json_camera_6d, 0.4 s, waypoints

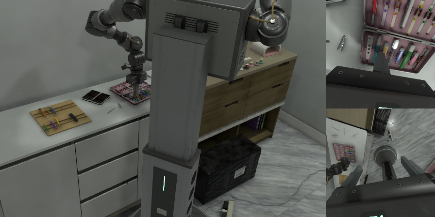R 279 -419 1709, -6 84 54, 91 27 -31, 110. L -151 -89 2006, -6 84 54, 70 -35 62, 0. Base. Camera 1828, 6 -84 -54
{"right": {"position": [0.279, -0.419, 1.709], "rotation": [0.407, -0.472, 0.782, 0.912, 0.265, -0.314], "gripper": 0.110}, "left": {"position": [-0.151, -0.089, 2.006], "rotation": [-0.707, -0.416, 0.572, 0.705, -0.346, 0.619], "gripper": 0.000}, "base": [0.000, 0.000, 0.000]}

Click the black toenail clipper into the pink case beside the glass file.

{"right": {"position": [0.279, -0.418, 1.706], "rotation": [0.407, -0.474, 0.781, 0.911, 0.266, -0.314], "gripper": 0.110}, "left": {"position": [-0.222, -0.085, 1.938], "rotation": [-0.697, -0.417, 0.584, 0.715, -0.341, 0.610], "gripper": 0.025}, "base": [0.000, 0.000, 0.001]}
